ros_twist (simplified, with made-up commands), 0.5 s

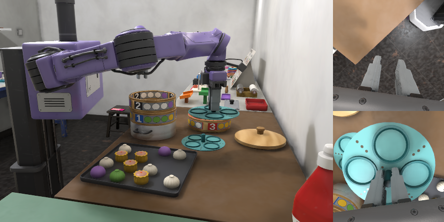R 564 -119 1069, 1 0 -100, 14 -99 0, 15. L 277 418 1092, 0 0 -100, -92 -40 0, 29. Base. Camera 396 -1025 1303, 1 96 -27, 100 -1 0

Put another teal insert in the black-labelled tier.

right_twist: {linear: {x: -0.155, y: 0.158, z: 0.083}, angular: {x: 0.00, y: 0.00, z: 0.43}}
right_gripper: {position: 0.012}
left_twist: {linear: {x: 0.000, y: 0.000, z: 0.000}, angular: {x: 0.00, y: 0.00, z: 0.00}}
left_gripper: {position: 0.029}
cmd_vel: {linear: {x: 0.000, y: 0.000}, angular: {z: 0.000}}
